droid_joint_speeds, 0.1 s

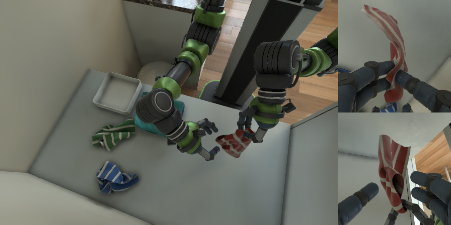R joints 2 19 92 55 -89 172, 545 -63 273, -39 59 -71, -83 -55 -1, 41, tips 0 -29 145, 12 29 146, -12 29 147. L joints -39 5 120 -46 -94 -123, 485 18 287, 25 -1 -97, 83 52 21, 0, tips 0 8 142, 12 -8 144, -12 -9 144. Torso joints 768. Base. Camera 709 -109 831, -32 -20 -93, -43 90 -5

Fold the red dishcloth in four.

[-0.07, -0.02, -0.08, 0.02, 0.01, -0.11, 0.68, 0.000, 0.000, 0.000, 0.000, 0.000, 0.000, 0.000, 0.000, 0.000, 0.00, 0.00, 0.00, 0.00, 0.00, 0.00, 1.00, 0.000, 0.000, 0.000, 0.000, 0.000, 0.000, 0.000, 0.000, 0.000, 0.000, 0.000, 0.000, 0.00]
